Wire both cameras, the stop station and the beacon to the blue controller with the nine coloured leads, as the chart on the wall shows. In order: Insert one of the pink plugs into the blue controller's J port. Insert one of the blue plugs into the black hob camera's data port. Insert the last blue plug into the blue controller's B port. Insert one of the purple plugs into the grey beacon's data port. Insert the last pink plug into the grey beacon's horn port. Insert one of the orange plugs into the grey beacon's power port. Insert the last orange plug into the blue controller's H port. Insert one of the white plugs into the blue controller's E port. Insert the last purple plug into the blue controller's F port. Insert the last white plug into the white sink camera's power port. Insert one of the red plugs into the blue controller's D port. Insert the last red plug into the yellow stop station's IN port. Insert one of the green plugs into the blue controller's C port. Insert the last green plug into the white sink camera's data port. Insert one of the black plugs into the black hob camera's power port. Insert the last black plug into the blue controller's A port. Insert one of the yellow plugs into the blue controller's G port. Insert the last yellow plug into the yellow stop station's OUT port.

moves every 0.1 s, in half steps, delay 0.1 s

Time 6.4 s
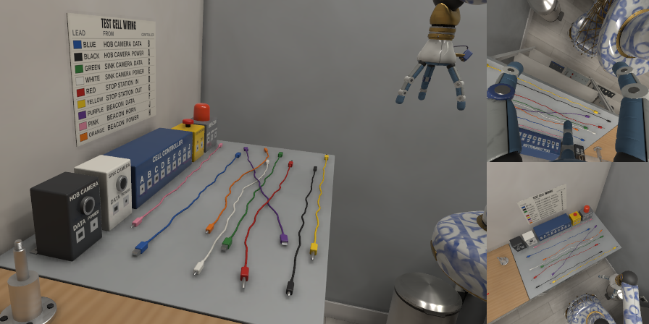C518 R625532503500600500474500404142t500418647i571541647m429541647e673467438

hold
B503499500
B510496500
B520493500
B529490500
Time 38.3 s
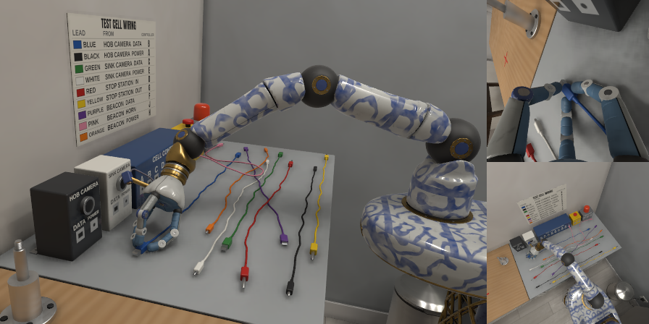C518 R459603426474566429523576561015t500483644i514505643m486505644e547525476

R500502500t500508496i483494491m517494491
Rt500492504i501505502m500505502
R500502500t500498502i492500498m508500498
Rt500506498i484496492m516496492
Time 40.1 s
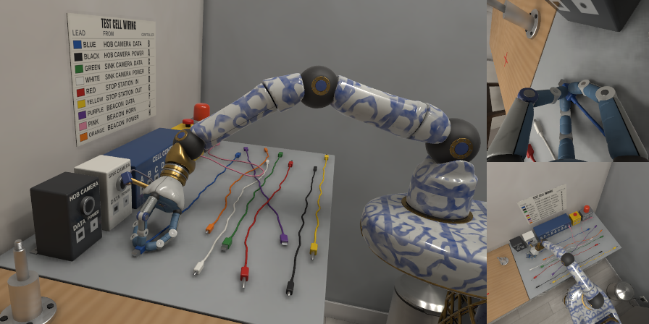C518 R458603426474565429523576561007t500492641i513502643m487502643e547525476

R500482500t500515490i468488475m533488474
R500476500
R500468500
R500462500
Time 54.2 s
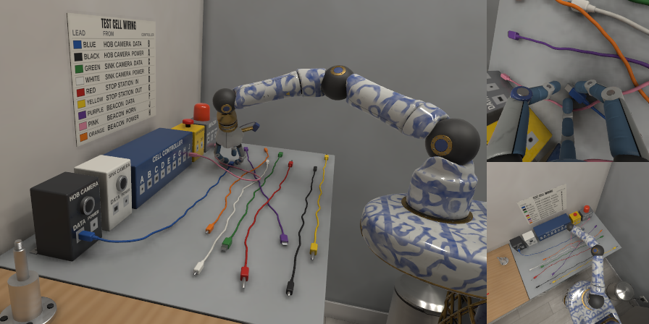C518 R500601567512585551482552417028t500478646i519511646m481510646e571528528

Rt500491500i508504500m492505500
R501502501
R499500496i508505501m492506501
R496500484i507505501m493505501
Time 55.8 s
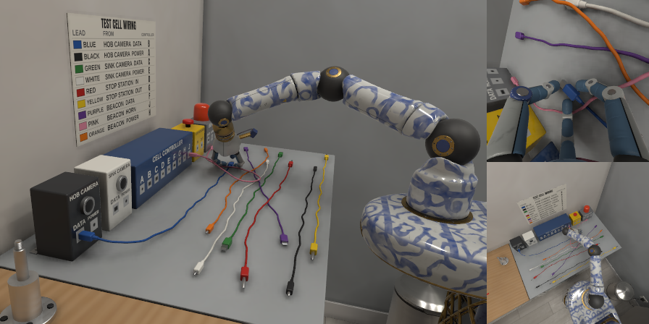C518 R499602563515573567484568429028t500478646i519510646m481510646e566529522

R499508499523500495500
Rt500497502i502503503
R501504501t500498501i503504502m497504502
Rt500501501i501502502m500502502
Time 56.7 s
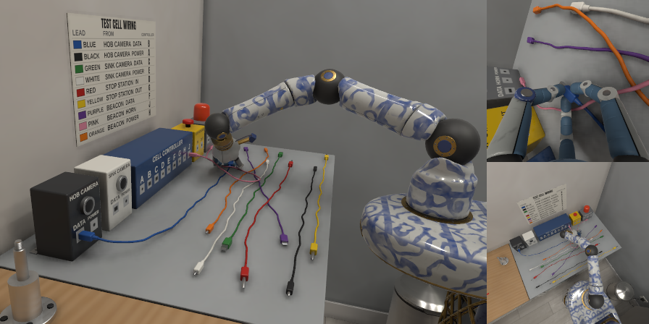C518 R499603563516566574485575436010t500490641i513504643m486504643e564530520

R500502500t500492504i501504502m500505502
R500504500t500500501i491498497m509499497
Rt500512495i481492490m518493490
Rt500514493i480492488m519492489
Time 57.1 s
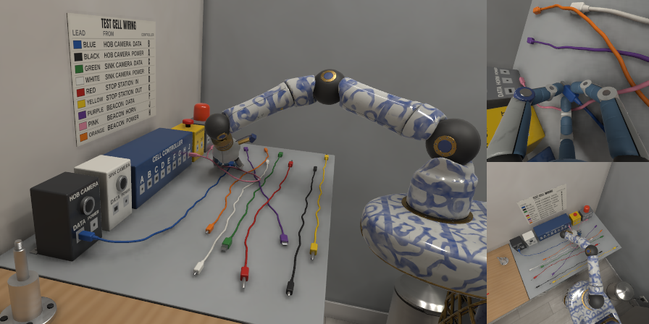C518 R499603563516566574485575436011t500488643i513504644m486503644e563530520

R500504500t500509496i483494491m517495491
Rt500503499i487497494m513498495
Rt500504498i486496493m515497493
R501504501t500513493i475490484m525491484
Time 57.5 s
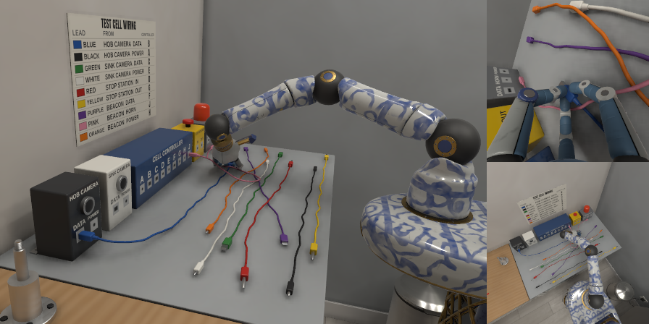C518 R499604563516566574485575436009t500490643i513503644m486502644e563530520

R501506501t500521486i467485473m534486473
hold
R501504501t500521486i467485473
R501500501i467486473
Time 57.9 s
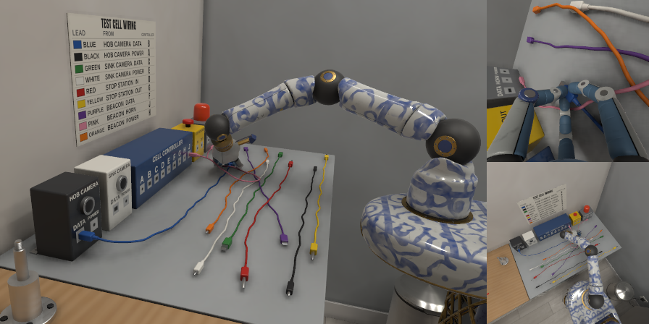C518 R499604563516565574486576436007t500491642i512502644m487501644e563530520

R500496500
R500492500
R500486500
R500482500
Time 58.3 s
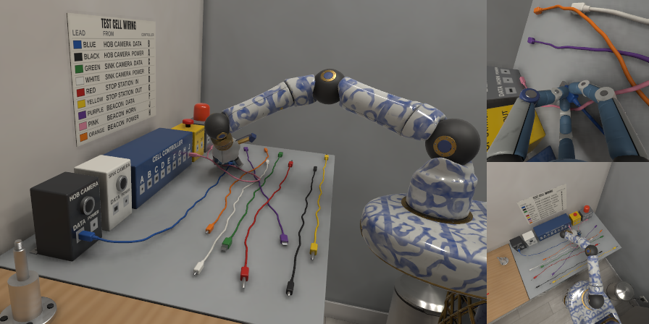C518 R499602563516566574486575436006t500493642i512503644m487502644e564529520

R500476500
R500468500
R500460500
R500462500
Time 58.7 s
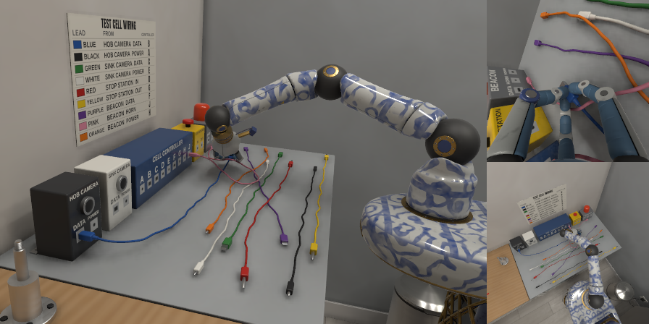C518 R499596563516566574486575436006t500493642i512503644m487502644e564527520

R501468501
R501482501
R500494500
hold
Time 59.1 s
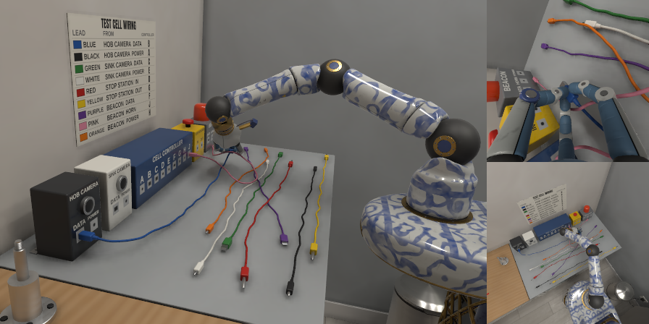C518 R499591563516566574486575436006t500493642i512503644m487502644e565523519

hold
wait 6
R496488487501490499500
R494476473501480499500
R491472454503472500500e521462502
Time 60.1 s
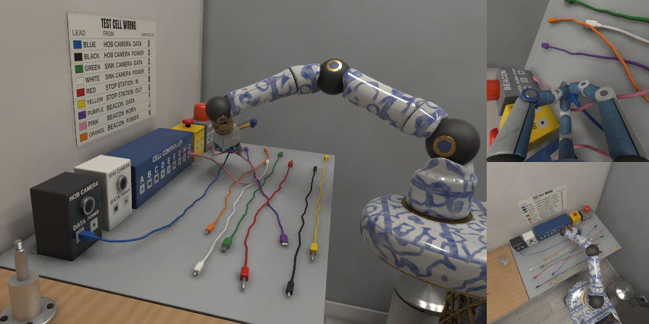C518 R498590562515565574488576436006t500493642i512503644m487502644e566522519

R487478441503466500500
R484486426503460500500
R484494417501456499500
R484498414501456499500
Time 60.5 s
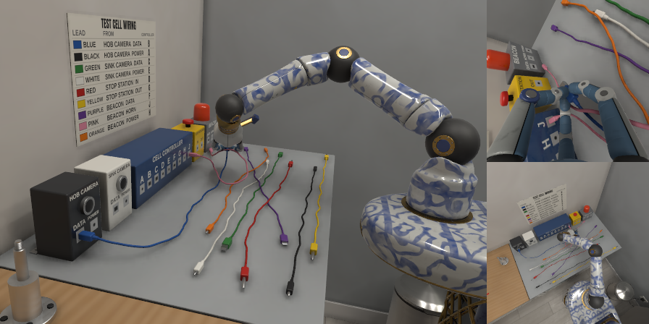C518 R495586550495563577504577437006t500493641i512503644m487502644e570513518

R483498413503456500500e513474494
R480500413503454500500e510480493
R479502414501454501500e507482493
R477502415501456501500e505486493
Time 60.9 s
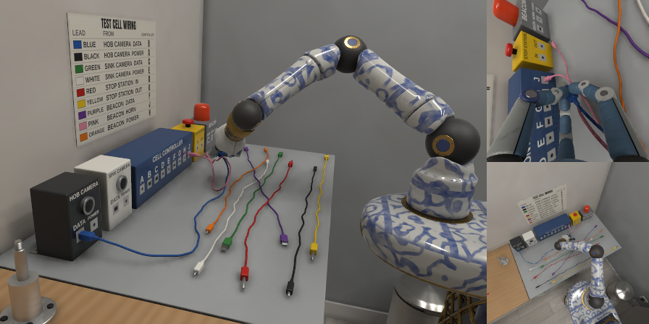C518 R489586528467561572527579445006t500493641i512503644m487502644e573506516

R476502414501456501500e502490493
R471504415501454501500e499494493
R470504419503454503500e497498494
R468504421503454503500e497502497
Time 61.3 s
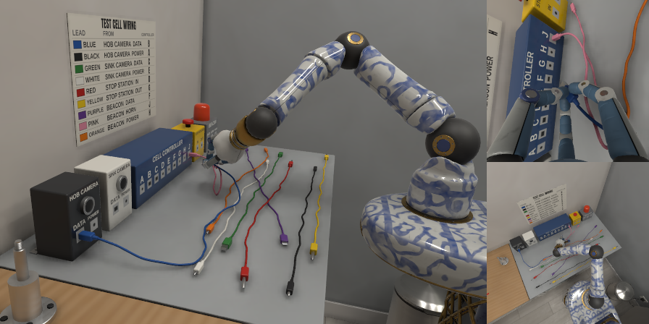C518 R483586510444560558543580459006t500493641i512503644m487502644e573505514

R467506419501454501500e496506498
R464508422500456503500
R461512433500460503500
R457518453500466503500
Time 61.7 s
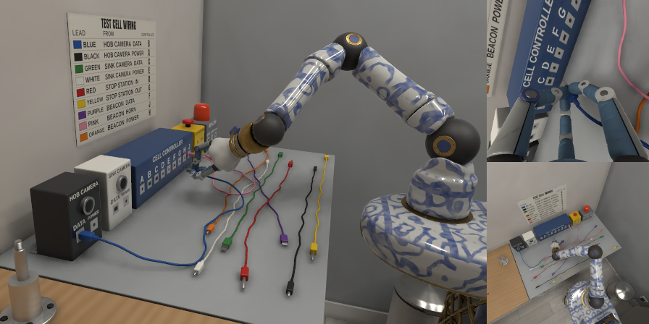C518 R476587494429558540552581474006t500493641i512503644m487502644e571506513

R457524471500474503500
R461524484500480503500
R466522493500486503500
R479512500
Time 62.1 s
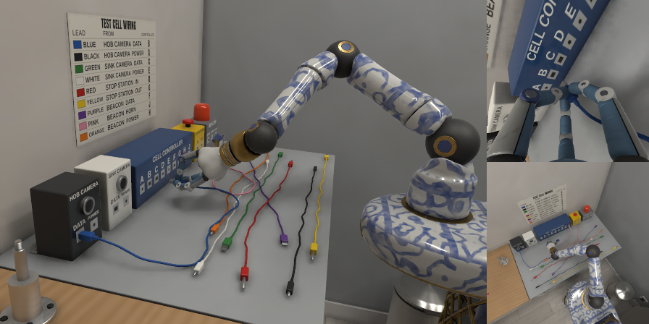C518 R467592485422557525555582485006t500493641i512503644m487502644e568512514

R493504504500498500500
hold
hold
hold
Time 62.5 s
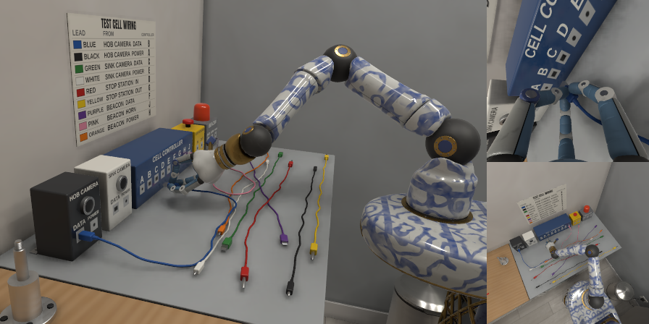C518 R464594485421557522555582487006t500493641i512503644m487502644e567514514

hold
R487500501
R474500502
R467502503503500500500
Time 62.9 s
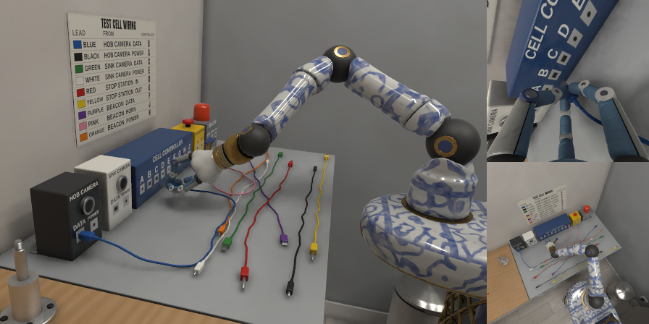C518 R462594486421557523555582487006t500493641i512503644m487502644e566514514

R470502503
R476500503
R483500502
R487500504
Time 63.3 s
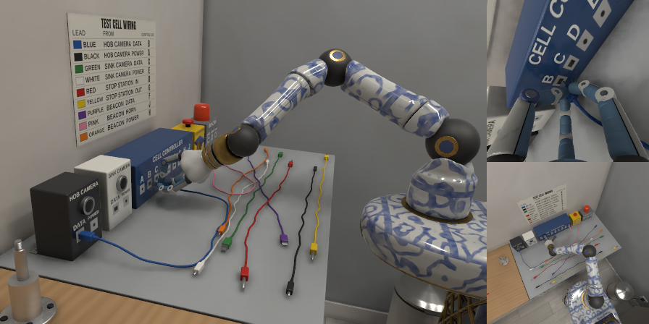C518 R456594486421556523555583488006t500493641i512503644m487502644e563517512

R489498502
R491498502
R491500502
R494500503
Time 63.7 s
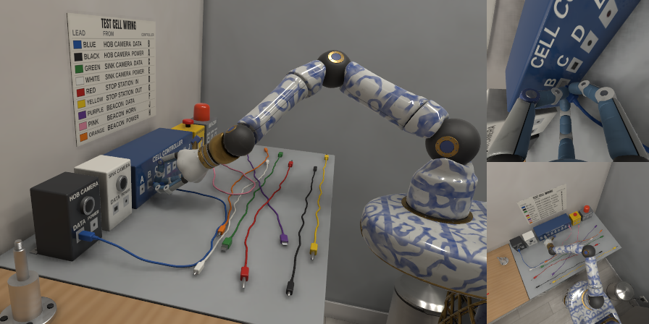C518 R454594487421556523555583488006t500494641i512503644m487502644e562518511

hold
Rt500518488m534486473
hold
hold
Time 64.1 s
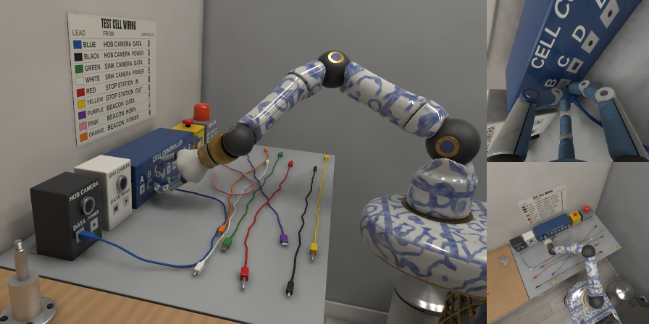C518 R454594487421556523555583488006t500494641i512503644m487502644e562518511

hold
hold
R497500503501500499500
hold
hold
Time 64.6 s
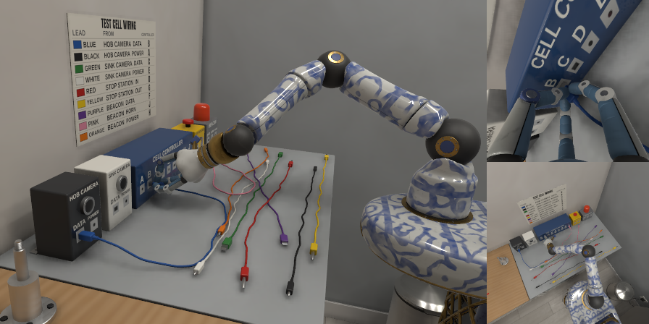C518 R454594487421557523556582489006t500494641i512503644m487502644e562517510

R493500504
R489500502
R487500504
R488500505
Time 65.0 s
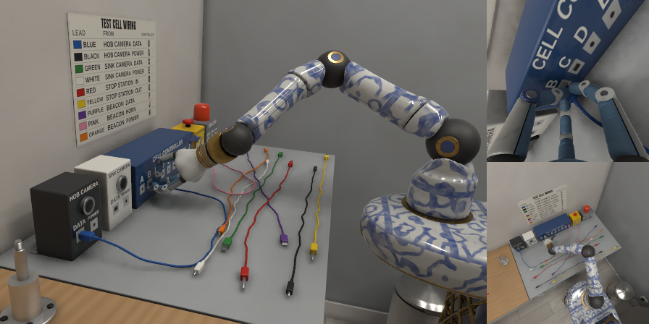C518 R453594487421557523556582489005t500494641i512504644m487503644e561518510

R486500505
R486500505
R486502505t500516489m534485472
R484506506
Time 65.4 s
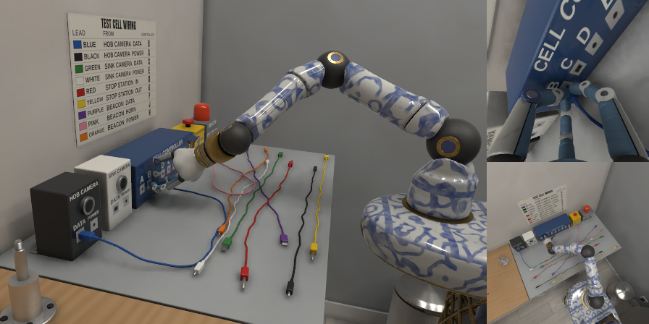C518 R452594487421557523556582489005t500495641i512504644m487503644e561518510

R487504504
R487504504t500515490i468484474m534485473
hold
hold
R496502501t500515489m533486474
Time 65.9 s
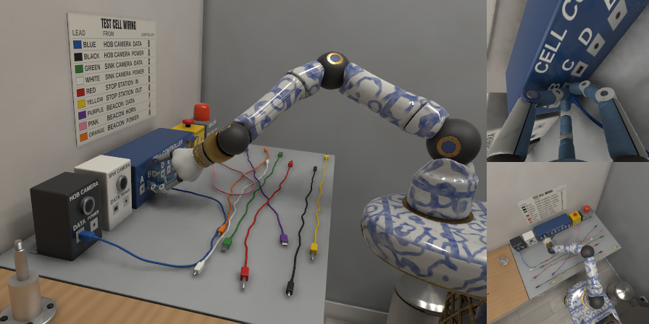C518 R451594487421557523556582489005t500495641i512504644m487503644e561518509

R503500500t500512492i475488482m526489482
R503500500t500505497i491496495m510496495
Rt500500499i500501500m500501500
Rt500499500i501501500m499501500
Rt500499500i501501500m499501500
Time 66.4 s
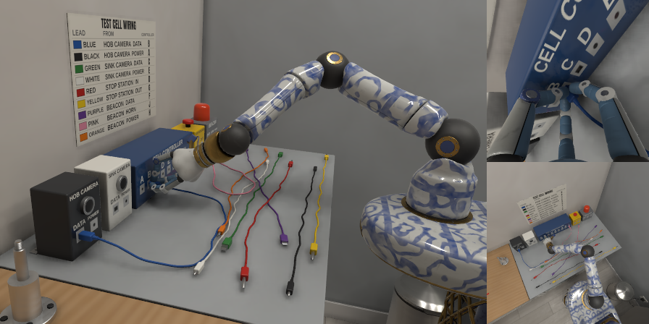C518 R452594487421557523556582489009t500493642i514505645m485504645e561518510

Rt500499500
hold
Rt500499499i500501499m500501499
hold
R504494499
R510488499t500498500i502502500m498502500
R519482497t500491503i505504501m496505501
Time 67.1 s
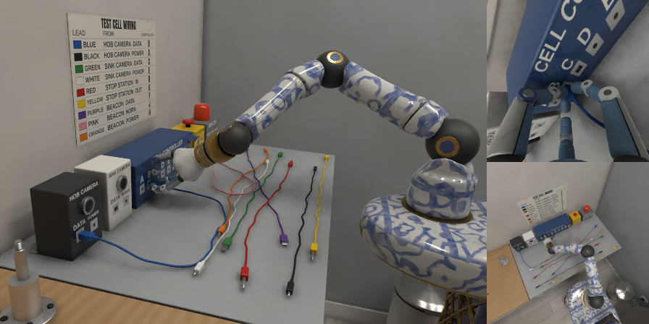C518 R452593487421557523556582489012t500491641i515506644m484505644e561518510

R527478494t500488505i505505502m496506502
R531476493t500489505i504504502
R529478493t500493503i503503502m498503501
R517486495t500496501e511490509
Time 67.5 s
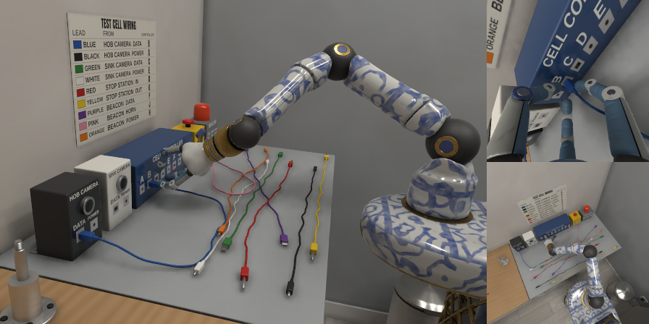C518 R459588486421556523555583489029t500478646i520511646m480511646e566511511

Rm499501500e504500507
Rt500498500
Ri500501500m500501500
R503498503500502500500t500497500i503502500m498502500
R513490518499510499500t500496500m497502500
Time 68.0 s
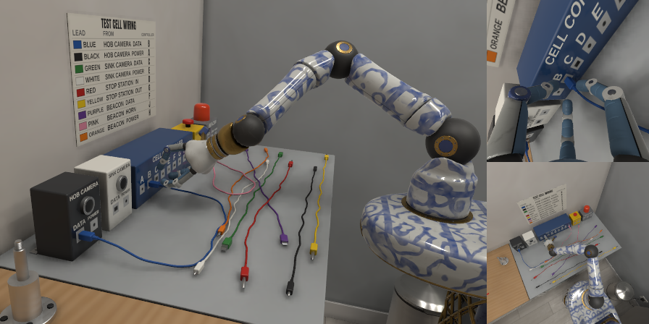C518 R460588485421557523556582489032t500476646i521512647m479512646e566511512

R527482538497520497500i503502500
R538482563497526497500
R543490586499528496500
R545496603499530496500
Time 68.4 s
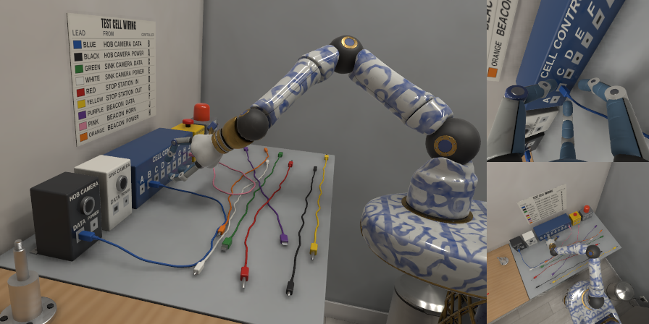C518 R466585496426558534554581479040t500472646i524514647m476513646e572506514

R546500610497530497500
R547502611496530496500e538490530
R547504611496528496500e535494530
R546502613497528497500e534494526
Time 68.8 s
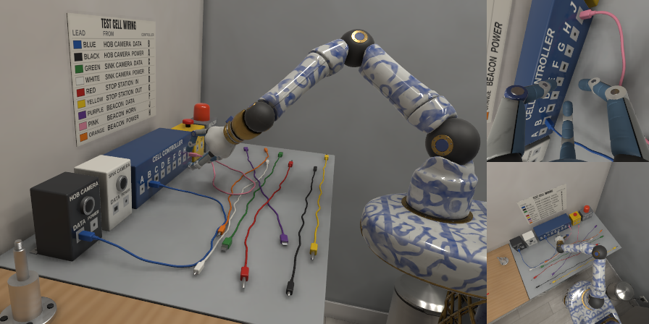C518 R477585520437561547551579465040t500472646i524514647m476514646e580503520

R546502613497528497500e531494523
R547504611497530497500e529498523
R546504610497530497500e527502521
R544504611497528497500e525506521
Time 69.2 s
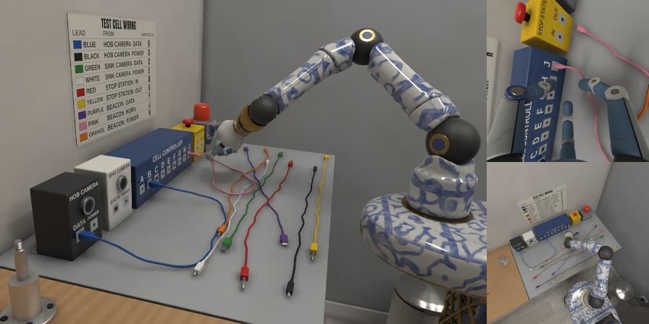C518 R487586544449564558543577453040t500472646i524514647m476514646e587503525

R546504613497528497500e523508522
R547504611496528498500e520510522
R547504611496528498500e517514522
R546504613496530498500e515518522
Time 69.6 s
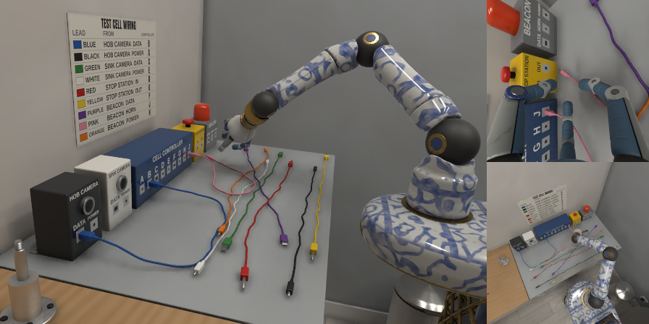C518 R498587569463566565534575443040t500472646i524514647m476514646e592505530

R544504611496530498500e510524523
R546504613496528498500e509528524
R544506608497528500500e505532523
R541512598497528500500
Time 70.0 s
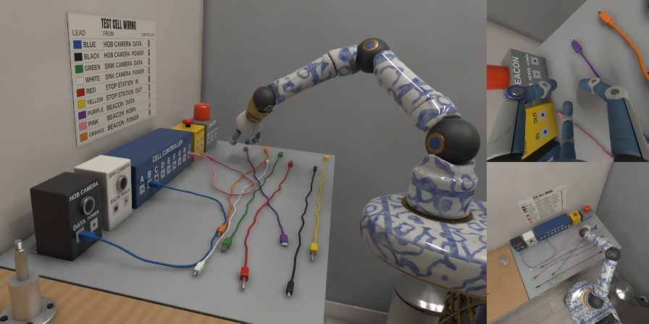C518 R509588593478569569521572434040t500472646i524514647m476514646e594511535

R534522582497524500500
R523530558499520499500
R511534533500516500500
R504524513500510500500
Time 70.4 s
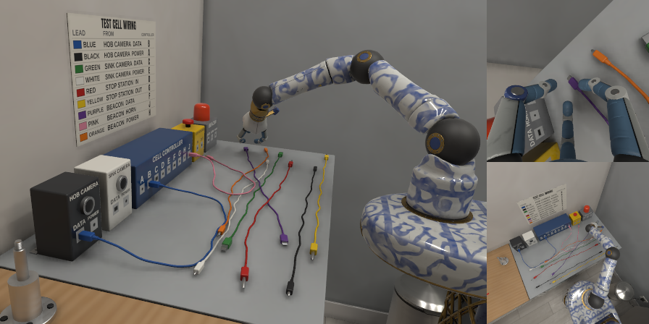C518 R515592608489571570511571430040t500472646i524514647m476514646e592517538

hold
hold
hold
R487512509500502500500t500502500i497498500m502499500
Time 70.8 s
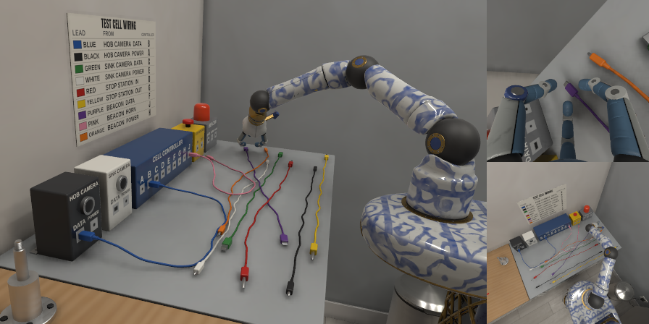C518 R516595610493571570507571429040t500472646i524514647m476514646e591520538

R478524517t500504500i496498500m504498500
R481528515500502500500t500504500i496498500
R491522505t500502499i496498498m503498499
R497520500503500500500t500511496i485491493m514492494
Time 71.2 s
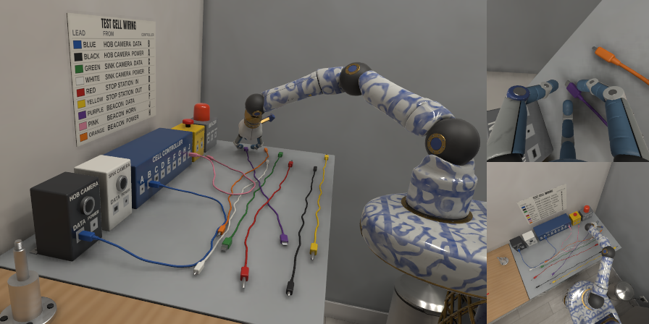C518 R513600613494571570506570429033t500475646i521512647m479512646e586527538

R497518500t500502500i496498499m503498499
R500512500t500508498i490494496m510494496
Rt500495502i506505503m495504503
Rt500496502i507506503m494506503
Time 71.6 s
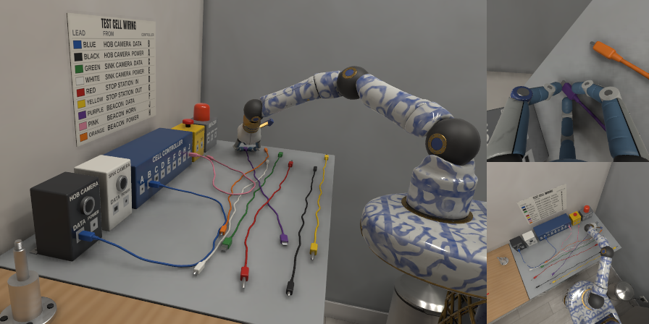C518 R512603613494570571506571430018t500482645i514506644m485507644e585528538

Ri508507504m493507504
Rt500500501i501502501m499503501
R500506500t500508497i491497497m509497497
Rt500515493i483492491m517492491
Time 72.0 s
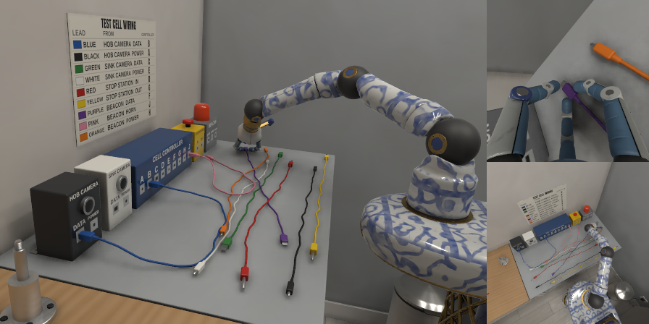C518 R512602613494570571506571430025t500478647i518508645m482508645e585528538

Rt500516492i480490489m520490489
Rt500495503i504505503m496505503
R500500500i505508504m495508504
Rt500492505i499505502m501505502
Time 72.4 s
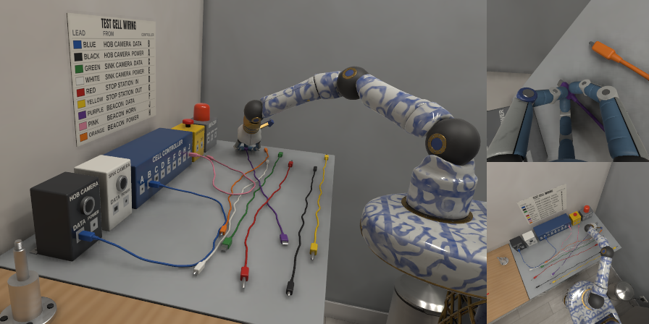C518 R512603613494570571507571430013t500487643i515504644m485504644e585528538

R499504499t500505498i490498496m510498496
R499508499t500513494i484494492m516494492
Rt500498501i501504502m499504502
Rt500494503i503506503m497506503
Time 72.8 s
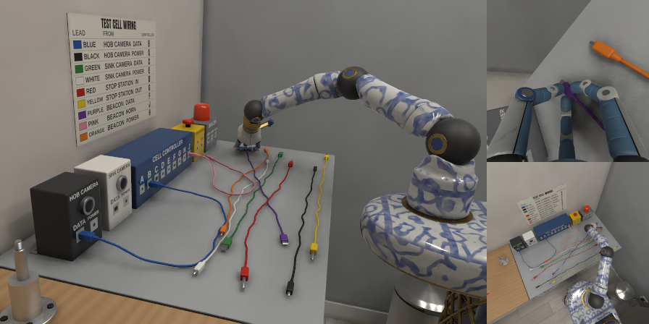C518 R512604613494570571507571430010t500490642i514503644m486503644e585528538

Ri504508503m496508503
R501506501t500500502i500506502m500506502
R501508501t500507497i491499496m510499496
Rt500518491i478492488m522492488
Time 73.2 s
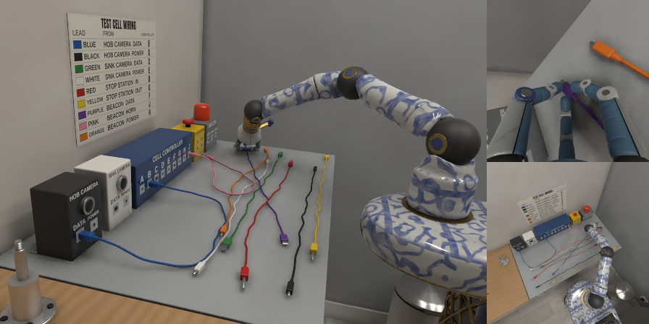C518 R512603613493570571506571430017t500483647i515505645m485505645e585528538

Rt500525483i467485475m533486475
R500502500t500521486i467486474m533486474
R500496500t500516489i468488475m532488475
R500492500t500514491i467488474m533488474
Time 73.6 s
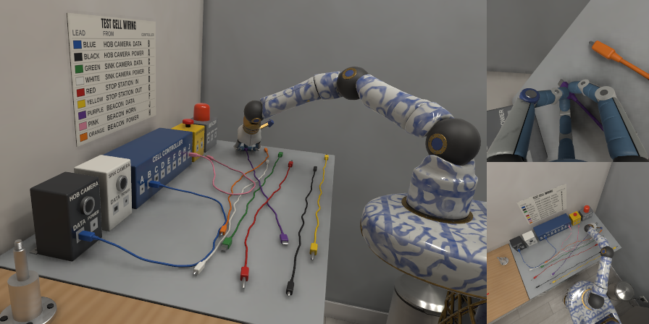C518 R512603613494570571506571430005t500495640i513501644m487501644e585528538

R500490500i466487473m534488473
R500486500t500511493i466488473
R500480500
R500472500
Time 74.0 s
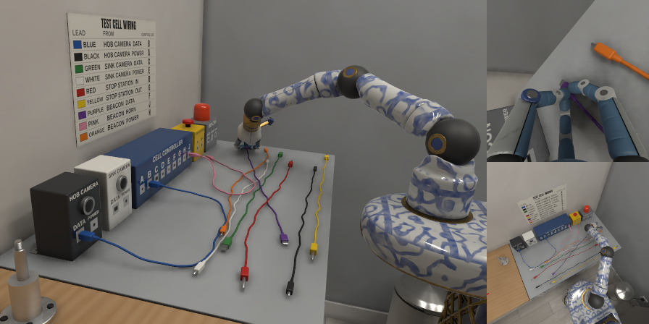C518 R512601613494570571506571430005t500496640i513501644m487501644e585527538

R500464500
R500460500t500510494i467489474m534489474
R500464500
R500474500
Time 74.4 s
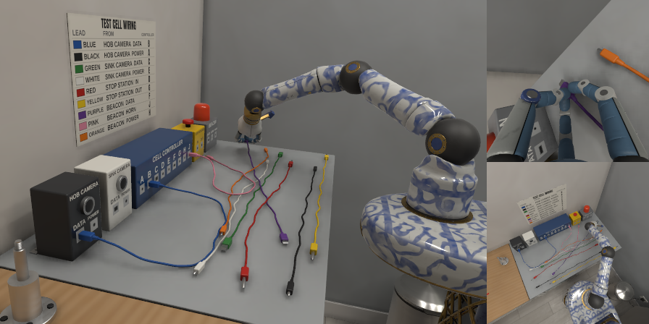C518 R512594613494570571507571430005t500496640i513501644m487501644e586523537

Rt500509495i467490475m534490475
hold
R500500500t500508495
Rt500507496i468491477m532491476
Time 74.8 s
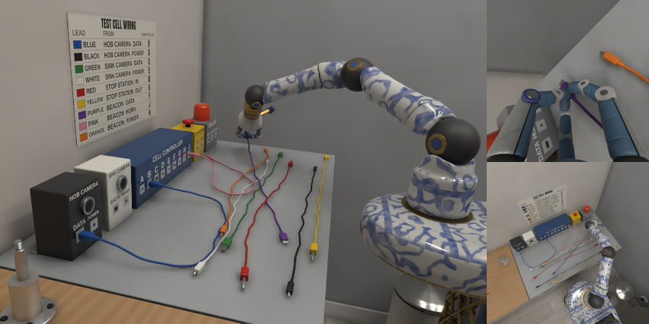C518 R512591613494570571506571430005t500496640i513502644m487502644e587522537

R497492494500496500500t500506497i469492478m531492478
R491478487500486500500t500505497
R488472481503476500500i468492477m532492477
R491476481504466502500t500504497i469492478e545468508
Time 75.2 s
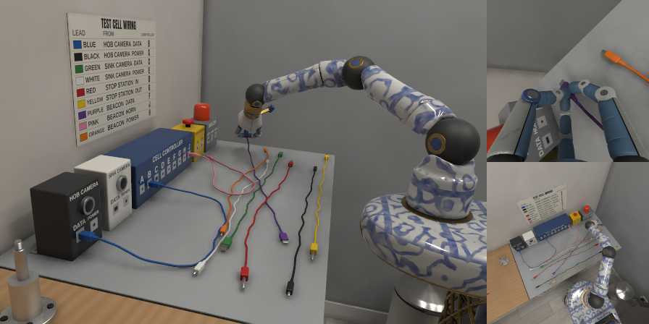C518 R511588611489570570511571431005t500496640i513502644m487502644e590518537

R495486483504458502500t500504498
R498492486504454502500
R499496484504454502500i467492476m533492476
R498498486503454503500
